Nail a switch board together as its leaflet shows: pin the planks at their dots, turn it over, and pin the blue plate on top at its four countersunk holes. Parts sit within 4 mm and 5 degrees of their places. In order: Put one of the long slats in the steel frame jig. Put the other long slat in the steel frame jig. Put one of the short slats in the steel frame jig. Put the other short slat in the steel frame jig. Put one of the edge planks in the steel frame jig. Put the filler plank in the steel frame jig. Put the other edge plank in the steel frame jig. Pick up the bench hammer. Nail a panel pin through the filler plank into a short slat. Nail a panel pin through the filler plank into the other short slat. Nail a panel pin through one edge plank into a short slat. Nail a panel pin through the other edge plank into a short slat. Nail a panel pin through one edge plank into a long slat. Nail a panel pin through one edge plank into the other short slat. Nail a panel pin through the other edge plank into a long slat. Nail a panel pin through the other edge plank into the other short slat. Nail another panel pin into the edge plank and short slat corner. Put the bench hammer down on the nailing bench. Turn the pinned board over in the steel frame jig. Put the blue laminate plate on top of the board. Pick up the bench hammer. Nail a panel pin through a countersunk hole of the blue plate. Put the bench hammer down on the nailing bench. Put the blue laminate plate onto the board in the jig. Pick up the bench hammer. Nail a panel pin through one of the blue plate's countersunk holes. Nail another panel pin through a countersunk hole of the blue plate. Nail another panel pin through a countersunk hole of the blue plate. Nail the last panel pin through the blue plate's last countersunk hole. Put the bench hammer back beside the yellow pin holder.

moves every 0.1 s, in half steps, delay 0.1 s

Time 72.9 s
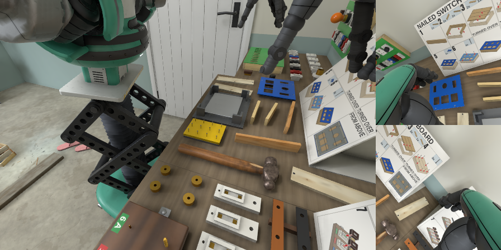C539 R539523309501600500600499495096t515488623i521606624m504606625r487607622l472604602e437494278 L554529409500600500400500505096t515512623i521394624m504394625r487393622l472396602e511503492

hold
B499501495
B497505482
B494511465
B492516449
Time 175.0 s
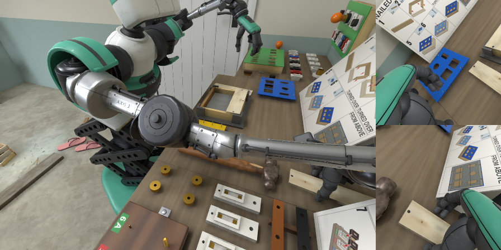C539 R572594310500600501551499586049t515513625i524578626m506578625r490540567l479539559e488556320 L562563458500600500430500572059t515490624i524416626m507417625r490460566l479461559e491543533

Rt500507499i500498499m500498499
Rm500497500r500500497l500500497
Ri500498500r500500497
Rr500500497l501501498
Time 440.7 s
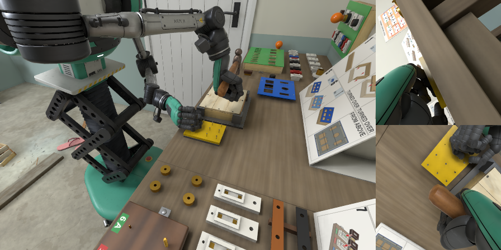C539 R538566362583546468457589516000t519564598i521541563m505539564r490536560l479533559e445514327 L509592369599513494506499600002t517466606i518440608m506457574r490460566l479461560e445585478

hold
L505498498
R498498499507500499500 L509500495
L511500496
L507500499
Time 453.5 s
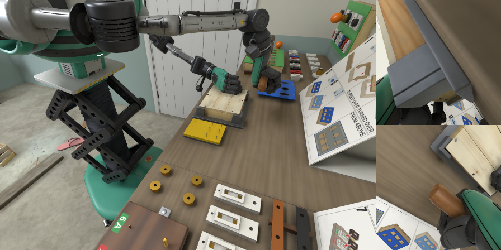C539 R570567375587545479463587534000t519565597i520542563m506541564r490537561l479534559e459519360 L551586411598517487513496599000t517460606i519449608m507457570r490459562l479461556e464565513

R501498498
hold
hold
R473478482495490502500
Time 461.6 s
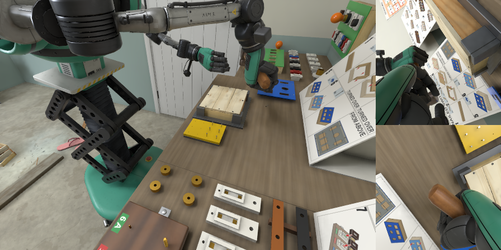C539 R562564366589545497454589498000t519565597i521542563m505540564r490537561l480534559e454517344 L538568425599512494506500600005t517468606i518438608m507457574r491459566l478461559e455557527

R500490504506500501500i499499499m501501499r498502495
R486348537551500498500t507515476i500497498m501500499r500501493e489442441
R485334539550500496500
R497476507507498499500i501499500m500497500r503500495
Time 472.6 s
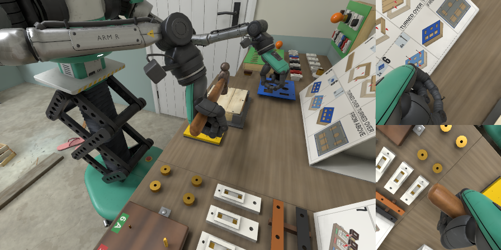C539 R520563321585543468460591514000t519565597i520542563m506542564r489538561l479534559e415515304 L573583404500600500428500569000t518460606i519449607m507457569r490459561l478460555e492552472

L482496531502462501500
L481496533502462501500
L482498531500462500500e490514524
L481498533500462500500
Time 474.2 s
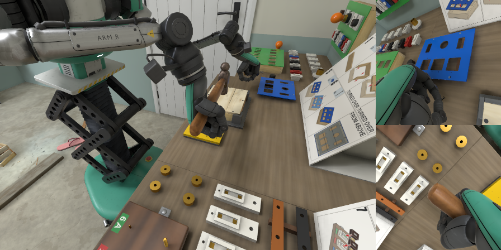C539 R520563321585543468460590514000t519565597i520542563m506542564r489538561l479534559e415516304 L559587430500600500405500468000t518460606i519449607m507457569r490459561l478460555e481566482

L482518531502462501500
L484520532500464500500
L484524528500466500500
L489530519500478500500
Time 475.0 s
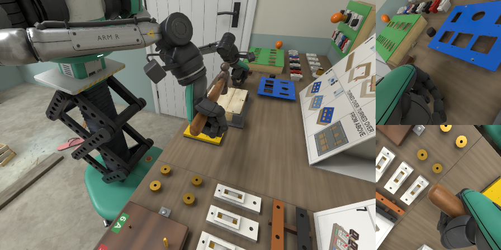C539 R520563321585543468460590514000t519565597i520542563m506542564r489538561l479534559e415516304 L554596439500600501423500436000t518460606i519449607m507457569r490459561l478460555e476570481

hold
hold
L498506499
L499512497
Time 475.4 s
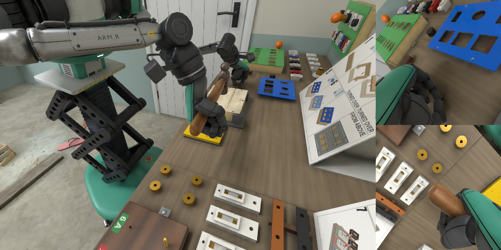C539 R520563321585543468460591514000t519565597i520542563m506542564r489538561l479534559e415516304 L554596439500600501423500436000t518460606i519449607m507457569r490459561l478460555e477569482

L499514497
L499510497498500499500
L498506499
hold
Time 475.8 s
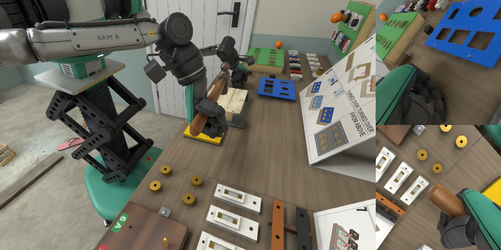C539 R520563321585543468460590514000t519565597i520542563m506542564r489538561l479534559e415516304 L554599438500600500423500436000t518460606i519449607m507457569r490459561l478460555e476570481

hold
Lt500498499i500502499
Lt500499500i500501500
Lt500501500i500499500
Lt500502500i500498500
Lt500503500i500497500
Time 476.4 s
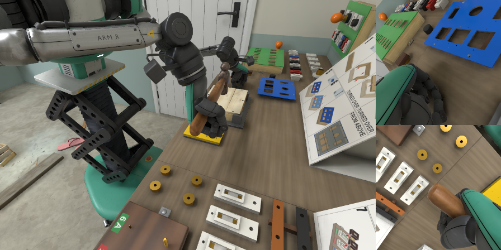C539 R520563321585543468460590514000t519565597i520542563m506542564r489538561l479534559e415516304 L554599438500600500423500436000t518461606i519449607m507457569r490459561l478460555e476570482

Lt500505500i499494500m500500501r500500501l500500501
Lt500506500i499492500m500500502r500500502l500500502
Lt500504500m499499503
Lm499499503r500500502l500500502
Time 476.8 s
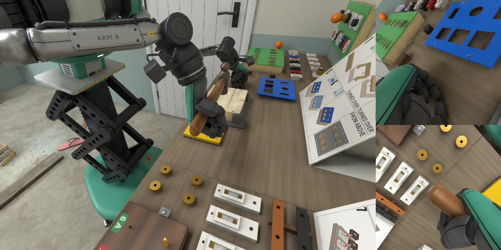C539 R520563321585543468460590514000t519565597i520542563m506542564r489538561l479534559e415516304 L554599438500600500423500436002t518466606i518441607m507457570r490459562l478460556e476570482

Lm500500502r500500502
Lm500500502r500500502
Lm500500502l500501501
Lr500501501
Lr500501501
Ll501500501
Ll501500501
L499494502500504500500
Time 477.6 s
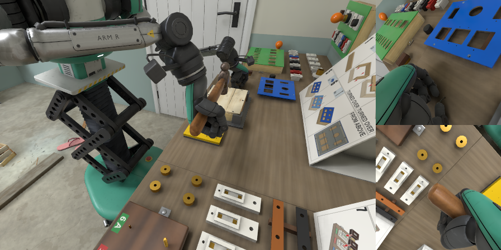C539 R520563321585543468460590514000t519565597i520542563m506542564r489538561l479534559e415516304 L554599438500600500423500436005t518467606i518439608m506456574r490460566l478461559e476570482

L497482501502510501500
L497476501502520501500
L498476499500530500500
L500484500500536500500
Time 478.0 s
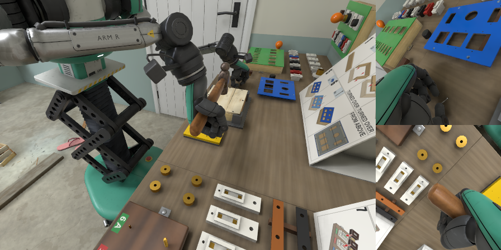C539 R520563321585543468460591514000t519565597i520542563m506542564r489538561l479534559e415516304 L554596438499600501417500444005t518467606i518439608m506456574r490460566l479461560e476570483

L502490501498540499500
L501496503500540500500
L499498502500540500500
L498498499500540500500
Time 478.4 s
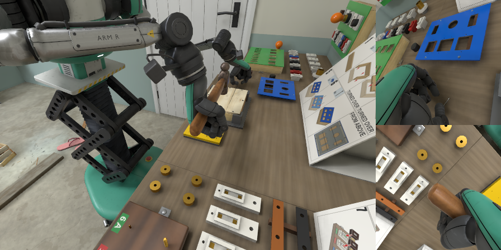C539 R520563321585543468460591514000t519565597i520542563m506542564r489538561l479534559e415516304 L555595439500600501405500468005t518467606i518439608m506456574r490460566l479461560e475569490

L500498500498542499500e495488541
L502496501498542499500
L501498503497540501500
L500496500497540501500
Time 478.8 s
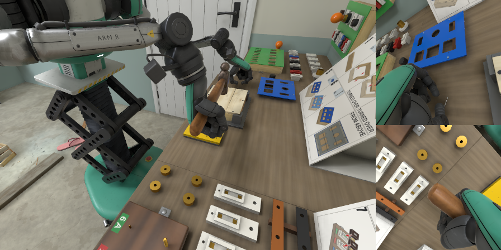C539 R520563321585543468460591514000t519565597i520542563m506542564r489538561l479534559e415516304 L555595438500600501400500497005t518467606i518439608m506456574r490460566l479461560e474567498

L500496500498540499500
L500496500500540500500
L500498500500540500500
L500498500498540499500
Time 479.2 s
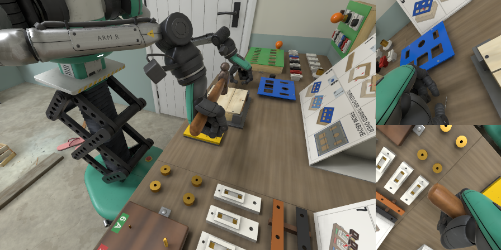C539 R520563321585543468460591514000t519565597i520542563m506542564r489538561l479534559e415516304 L555594438499600501403499525005t518467606i518439608m506456574r490460566l479461560e473564503

L500500500498540499500
L500498500498540499500
L500498500500540500500
L500498500500540500500
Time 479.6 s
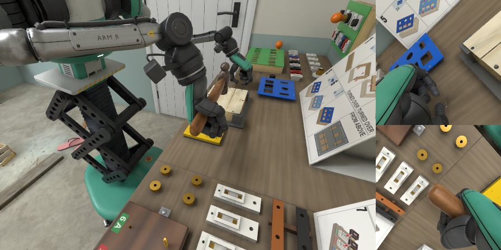C539 R520563321585543468460591514000t519565597i520542563m506542564r489538561l479534559e415516304 L555594438500600501414500551005t518467606i518439608m506456574r490460566l479461560e474562507

L500498500500540500500
L500498500497540501500
L498498499497540501500
L500498500500540500500
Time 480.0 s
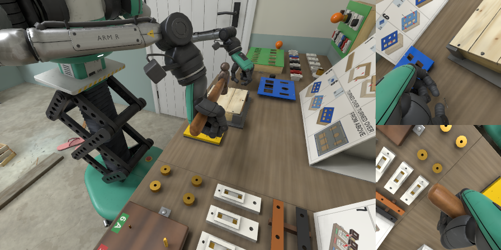C539 R520563321585543468460591514000t519565597i520542563m506542564r489538561l479534559e415516304 L555594438499600500432499573005t518467606i518439608m506456574r490460566l479461560e476559509

L500498500500540500500
L500498500500540500500
L498498499500540500500
L498498499500542500500
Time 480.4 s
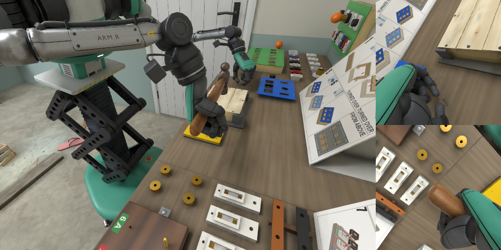C539 R520563321585543468460591514000t519565597i520542563m506542564r489538561l479534559e415516304 L555594438500600501455499589005t518467606i518439608m506456574r490460566l479461560e478557507

L498498499498542499500
L498500499498540499500
L500500500500540500500
L500498500500540500500
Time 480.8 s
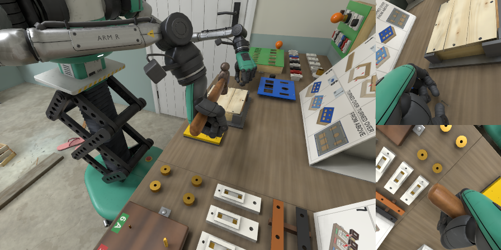C539 R520563321585543468460591514000t519565597i520542563m506542564r489538561l479534559e415516304 L555594438500600500482500598005t518467606i518439608m506456574r490460566l479461560e482556504

L499498497500540500500
L498498499500540500500
L498498499500540500500
L498498499500540500500
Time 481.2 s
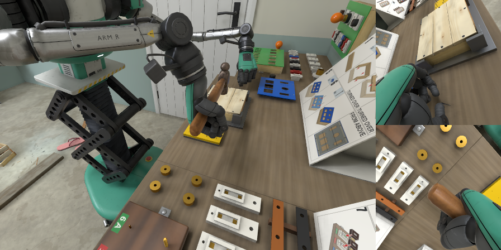C539 R520563321585543468460591514000t519565597i520542563m506542564r489538561l479534559e415516304 L555594437500600500511500599005t518467606i518439608m506456574r490460566l479461560e487553498

L499498497500540500500
L498498499500540500500
L498498499500540500500
L498498499500540500500
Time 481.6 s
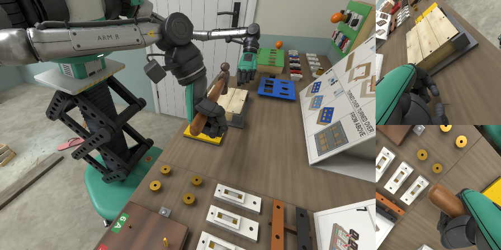C539 R520563321585543468460591514000t519565597i520542563m506542564r489538561l479534559e415516304 L555594437500600500538500592005t518467606i518439608m506456574r490460566l479461560e491550491

L498498499502540501500
L498498499502540501500
L498498499500536500500
L497498501500530500500
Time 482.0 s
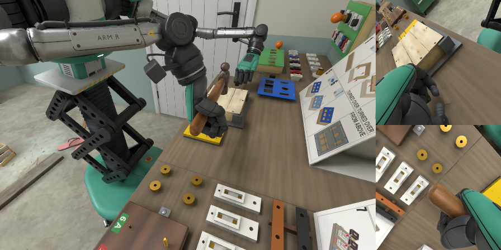C539 R520563321585543468460591514000t519565597i520542563m506542564r489538561l479534559e415516304 L555594437499600500562500578005t518467606i518439608m506456574r490460566l479461560e496545482

L497500501500522500500
L500498500501514498500
hold
L499498502500502500500
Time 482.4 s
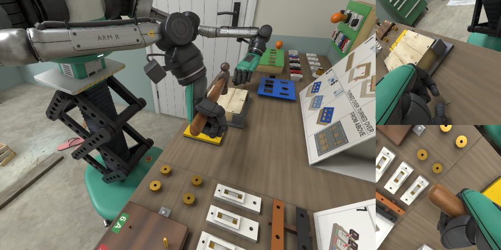C539 R520563321585543468460590514000t519565597i520542563m506542564r489538561l479534559e415516304 L555594437500600500573500569005t518467606i518439608m506456574r490460566l479461560e498541477

hold
hold
L501512498
L503524497
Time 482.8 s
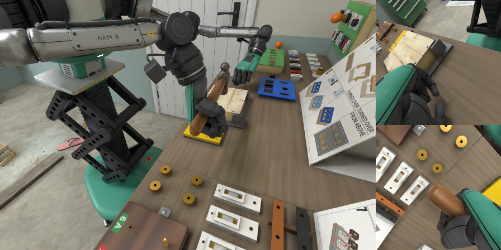C539 R520563321585543468460590514000t519565597i520542563m506542564r489538561l479534559e415516304 L555594437499600500573500568005t518467606i518439608m506456574r490460566l479461560e498541477

L503528497503502499500
L503522499
L500514500
hold
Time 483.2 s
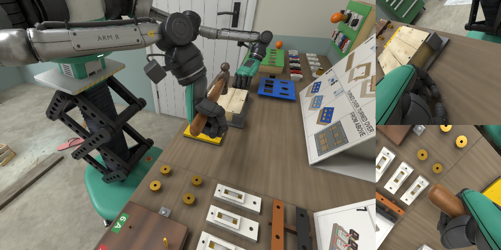C539 R520563321585543468460590514000t519565597i520542563m506542564r489538561l479534559e415516304 L556600436500600501574499568005t518467606i518439608m506456574r490460566l479461560e499540473

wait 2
Lt500495500i500505500
hold
Li500505500
Li501505500
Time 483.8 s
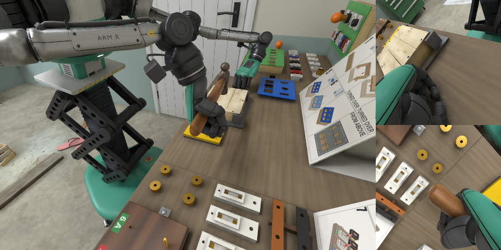C539 R520563321585543468460590514000t519565597i520542563m506542564r489538561l479534559e415516304 L556600437500600501574499568000t518464606i518442608m506456574r490460566l479461560e499540473

Li501505500
Lt500499500i501504500
Lt500498500
Lt500496500
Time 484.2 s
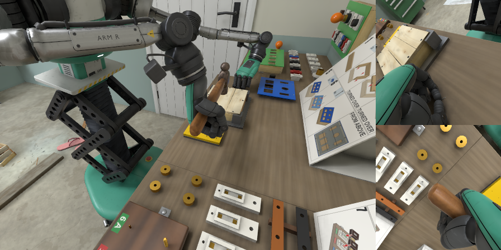C539 R520563321585543468460590514000t519565597i520542563m506542564r489538561l479534559e415516304 L556600437500600501574499568000t518462606i519448608m506456574r490460566l479461560e499540473

Lt500496500
Lt500500499i500501499
Lt500499499i500503499m500500499r500500499l500500499
Lm500500497r500500497l500500498
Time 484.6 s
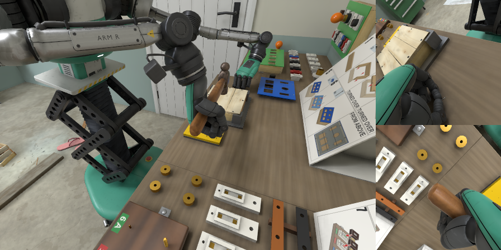C539 R520563321585543468460591514000t519565597i520542563m506542564r489538561l479534559e415516304 L556600437500600501574499568000t517460607i520448608m506456574r490460566l479461560e499540473

Li500503499l500500497
Lm500500497
L499492502r500499498
L499484502
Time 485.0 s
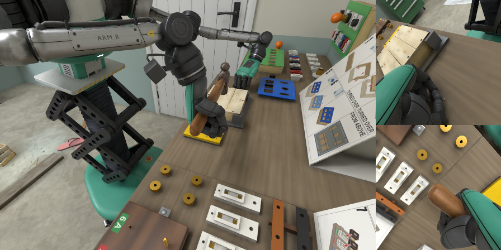C539 R520563321585543468460590514000t519565597i520542563m506542564r489538561l479534559e415516304 L556600437500600501574499568000t517461606i519449608m506456571r490460563l478461557e499540473

L500476500m500500499l501500499
L498474499
L498468499
L497466501
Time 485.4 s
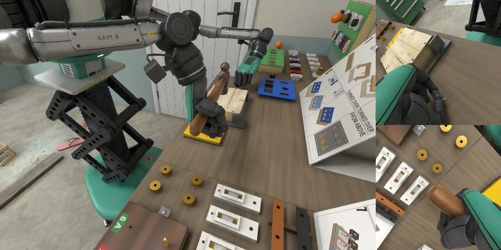C539 R520563321585543468460591514000t519565597i520542563m506542564r489538561l479534559e415516304 L556596437500600501574499568000t517461606i519449608m506456569r490459562l479461556e499540474

L499474502
hold
hold
hold
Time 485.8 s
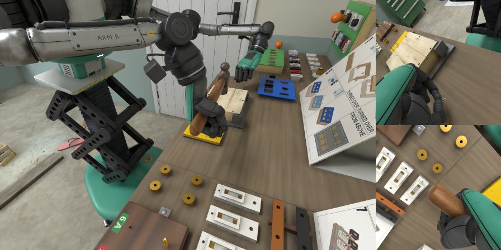C539 R520563321585543468460591514000t519565597i520542563m506542564r489538561l479534559e415516304 L556591437500600501574499568000t517461606i519449608m506456569r490459561l479461556e499539476

hold
L496464498498500499500
L495432496495498496500
L497428492489494486500
R499496502 L494450489482492477500e481524564
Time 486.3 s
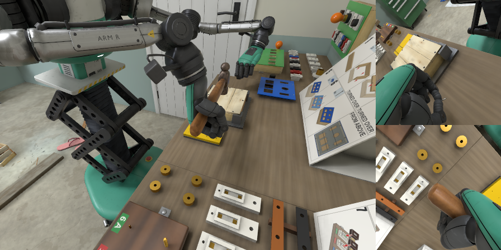C539 R520563321585543468460590514000t519565597i520542563m506542564r489538561l479534559e415516304 L556585436501600500573499568000t517461606i519449608m506456569r490459561l479461556e499539478

R508498512 L493470486479490473500e474532569
R518498523509500500500 L493480486477490473500e468534563
R530500535 L494488484475490472500
R538496543510500498500 L496486485476490470500
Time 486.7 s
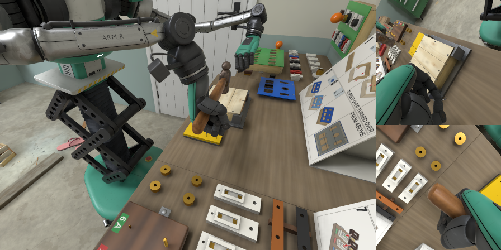C539 R521563323585543468460590515000t519565597i520542563m506542564r489538561l479534559e417516305 L555578433519597488568496573000t517461606i519449608m506456569r490459561l479461556e494545491

R543500552512500497500 L494488484476488470500
R544498554512500497500e549498528 L494486484476488470500
R546500555512500497500 L494488484476490470500
R547498553512500497500 L496488485476490470500
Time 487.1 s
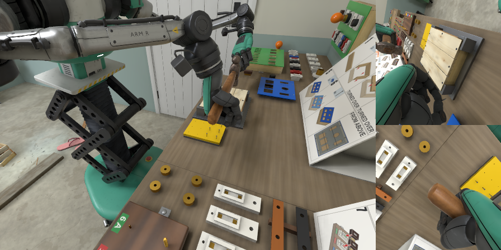C539 R530564333585543469461590518000t519565597i520542563m506542564r489538561l479534559e427516310 L555575429540588474561495579000t517461606i519449608m506456569r490459561l479461556e487552501

R547500553512500497500 L496488483476490470500
R547498553512500497500 L495488482476490470500
R546498555512500497500 L495490482476490470500
R546498555512500497500 L495490482476490470500
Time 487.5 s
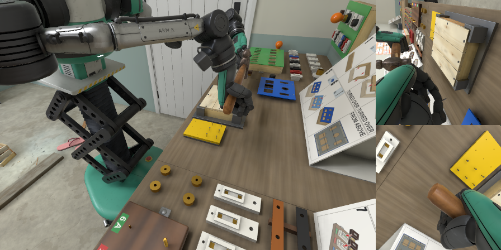C539 R540564343586542471463590522000t519565597i520542563m506542564r489538561l479534559e437517317 L555572425559573465555496584000t517461606i519449608m506456569r490459561l479461556e478558507

R546500555512498497500 L493492482479488469500
R547500553512498497500 L494496480481486470500
R547498553512500497500 L493504477484480471500
R547498553512500497500 L489512475487476470500
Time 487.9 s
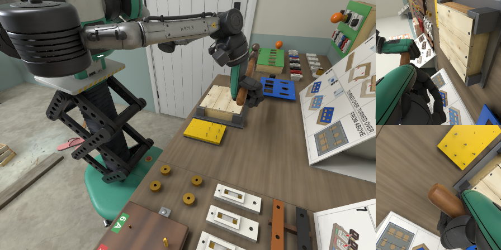C539 R550565354586542473464590526000t519565597i520542563m506542564r489538561l479534559e445518327 L555570421576553461547498588000t517461606i519449608m506456569r490459561l479461556e469564510

R547498553512500497500 L487516475489474471500
R547498553512500497500 L485516474490474472500
R543498552 L488516473492474473500
R540498548511498496500 L488518473492474473500
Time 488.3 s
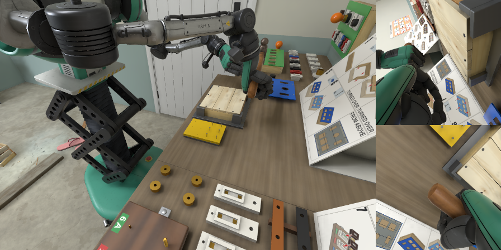C539 R561565365587542474466589530000t519565597i520542563m506542564r489538561l479534559e453520340 L554572416590533472530498595000t517461606i519449608m506456569r490459561l479461556e459572507

R534498541511498496500 L491530476493476477500
R529498534 L490540483495480482500
R521496527510500498500 L493542490497488488500
R515496520 L495536496
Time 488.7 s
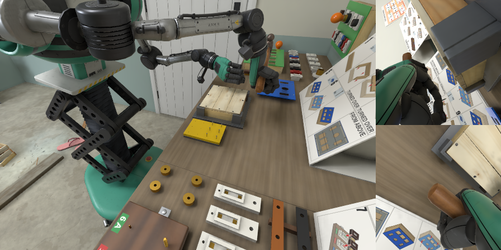C539 R568566373588541476467589533000t519565597i520542563m506542564r489538561l479534559e458520353 L552577412597517486514499599000t517461606i519449608m506456569r490459561l479461556e447581496

R509496510 L498522499
hold
hold
hold
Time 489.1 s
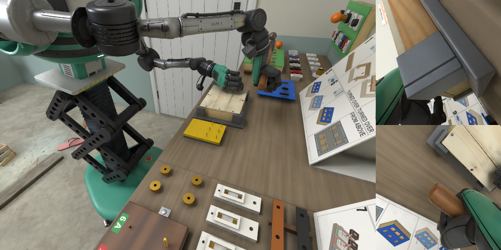C539 R571566376588541476467588534000t519565597i520542563m506542564r489538561l479534559e459520358 L552582412598515488512500599000t517461606i519449608m506456569r490459561l479461556e445582495

hold
L499502502505500502500
L499506502509500504500
L498506499507500503500
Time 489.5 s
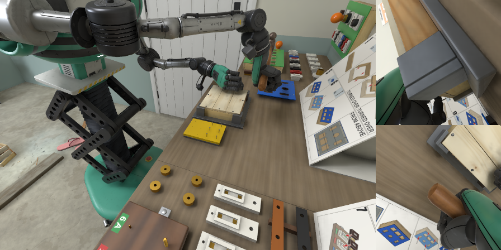C539 R571566376588541476468588534000t519565597i520542563m506542564r489538561l479534559e459520358 L552582412598515488512499599000t517461606i519449608m506456569r490459561l479461556e445582495

L498504499
L498504499
hold
L498502499
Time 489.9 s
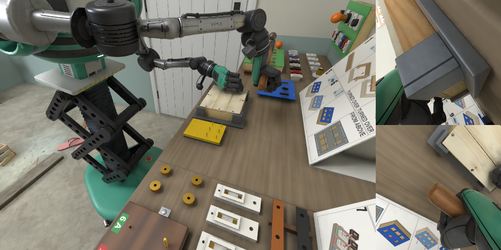C539 R571566376588541476468588534000t519565597i520542563m506542564r489538561l479534559e459520358 L552584412598517489512496599000t517461606i519449608m506456569r490459561l479461556e445582494

L498504499
L498508499
L499510502
L499512502
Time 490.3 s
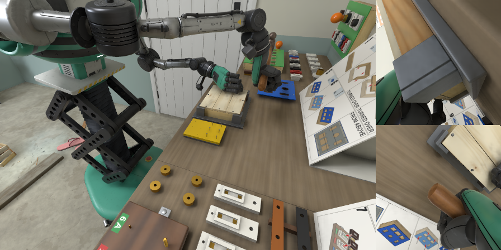C539 R571566376588541476468588534000t519565597i520542563m506542564r489538561l479534559e459520358 L552584411598517489512496599000t517461606i519449608m506456569r490459561l479461556e445583494

L500510500
hold
hold
hold
